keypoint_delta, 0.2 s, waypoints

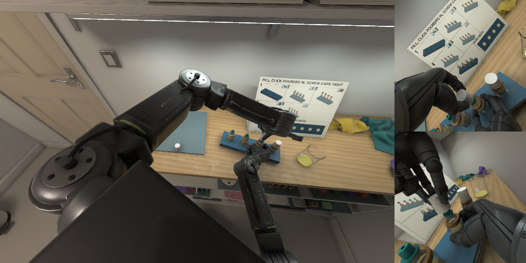R 310 567 349, 14 45 88, 99 0 -16, 29, tips 13 18 104, 19 60 105, 5 59 105, -8 35 47, -18 35 43. L 310 490 357, 0 100 0, -39 0 -92, 19, tips 11 -21 104, 19 -52 106, 6 -53 105, -9 -36 47, -18 -35 43. Base. Head 36 52. Camera 1475, 0 79 61, 100 0 0

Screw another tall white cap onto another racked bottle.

R500500500515501498486501502t502529490i498484496m500485495r500500500l501499501 L500508500505500514493500486t504470488i498518493m499512494r500500500l500500500 B500500500
